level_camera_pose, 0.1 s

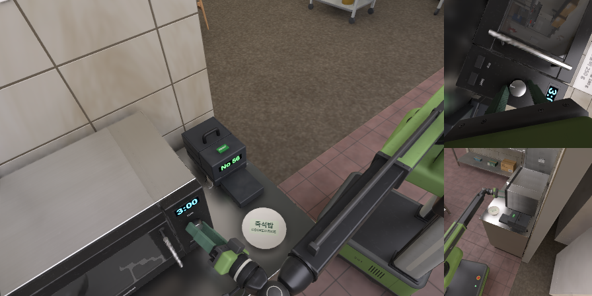R -134 691 336, -72 0 69, -41 -81 -43, 50. Camera 1749, -7 74 67, 100 10 0
R466673334428500569459419457050

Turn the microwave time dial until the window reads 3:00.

R467673334428500569459419458065
